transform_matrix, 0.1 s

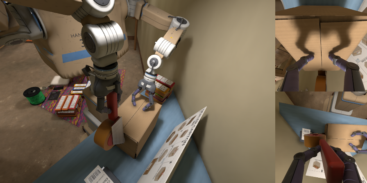R 358 -186 395, 0 -3 -100, -15 99 -3, 15, tips 0 -6 145, 0 25 146. L 351 2 234, 7 -47 -88, 99 15 0, 40, tips 0 29 145, 0 -28 146. Base. Camera 579 -340 741, -42 58 -70, 76 64 7
right matrix: -0.989 -0.146 0.002 0.358 -0.146 0.989 -0.033 -0.186 0.003 -0.033 -0.999 0.395; gripper: 0.015; thumb: 0.000 -0.006 0.145; index: 0.000 0.025 0.146
left matrix: -0.130 0.989 0.070 0.351 0.870 0.148 -0.471 0.002 -0.476 -0.001 -0.879 0.234; gripper: 0.040; thumb: 0.000 0.029 0.145; index: 0.000 -0.028 0.146
base: 0.000 0.000 0.000

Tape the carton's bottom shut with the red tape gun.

right matrix: -0.988 -0.155 0.000 0.358 -0.155 0.988 -0.001 -0.181 0.000 -0.001 -1.000 0.396; gripper: 0.001; thumb: 0.000 0.018 0.131; index: 0.000 -0.012 0.127
left matrix: -0.130 0.989 0.072 0.350 0.872 0.149 -0.467 0.001 -0.472 0.002 -0.881 0.228; gripper: 0.041; thumb: 0.000 0.029 0.146; index: 0.000 -0.028 0.148
